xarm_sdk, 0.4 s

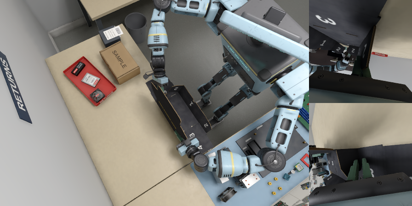R 520 -118 847, 27 63 -73, 11 -77 -63, 12. L 565 132 886, 1 -93 -37, 100 1 0, 2. Base. Camera 789 269 1958, -18 -31 -94, -87 50 0
right.set_servo_cartesian([519.7, -117.9, 846.7, -139.1, -16.0, -5.6])
right.set_gripper_position(93)
left.set_servo_cartesian([564.5, 132.3, 885.9, -179.4, 68.1, 91.2])
left.set_gripper_position(18)
base.move(0.0, 0.0, 0.0)

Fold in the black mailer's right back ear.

right.set_servo_cartesian([531.6, -71.8, 846.6, -150.8, -19.0, -4.4])
left.set_servo_cartesian([565.0, 132.8, 884.1, -180.0, 67.7, 90.9])
left.set_gripper_position(0)
base.move(-0.2, 0.0, 0.0)
